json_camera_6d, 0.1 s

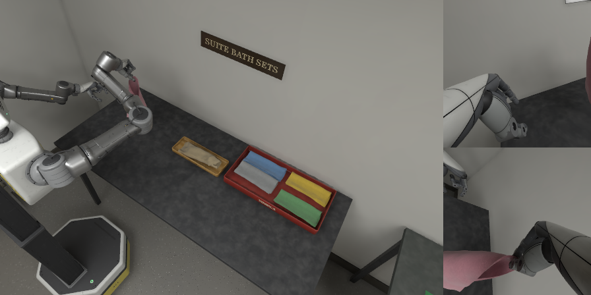R -485 -382 1587, 41 51 76, -16 -78 61, 0, tips 17 41 135, 19 55 136, 7 49 67, -11 47 60. L -763 -332 1868, 51 50 70, -53 82 -20, 27, tips 14 -20 134, 17 -81 135, 7 -47 80, -11 -43 71. Base. Camera 1433, 6 -64 -77
{"right": {"position": [-0.485, -0.382, 1.587], "rotation": [-0.897, 0.372, 0.238, -0.162, -0.779, 0.606], "gripper": 0.000, "thumb": [0.017, 0.041, 0.135], "index": [0.019, 0.055, 0.136], "middle": [0.007, 0.049, 0.067], "ring": [-0.011, 0.047, 0.060]}, "left": {"position": [-0.763, -0.332, 1.868], "rotation": [0.675, 0.264, -0.688, -0.528, 0.825, -0.202], "gripper": 0.027, "thumb": [0.014, -0.020, 0.134], "index": [0.017, -0.081, 0.135], "middle": [0.007, -0.047, 0.080], "ring": [-0.011, -0.043, 0.071]}, "base": [0.000, 0.000, 0.000]}

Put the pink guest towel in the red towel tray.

{"right": {"position": [-0.485, -0.377, 1.583], "rotation": [-0.868, 0.475, 0.145, -0.314, -0.752, 0.580], "gripper": 0.000, "thumb": [0.020, 0.065, 0.125], "index": [0.022, 0.031, 0.124], "middle": [0.007, 0.048, 0.068], "ring": [-0.011, 0.047, 0.060]}, "left": {"position": [-0.757, -0.332, 1.864], "rotation": [0.666, 0.244, -0.704, -0.529, 0.820, -0.216], "gripper": 0.028, "thumb": [0.013, -0.020, 0.134], "index": [0.017, -0.081, 0.135], "middle": [0.007, -0.047, 0.080], "ring": [-0.011, -0.043, 0.071]}, "base": [0.000, 0.000, 0.000]}
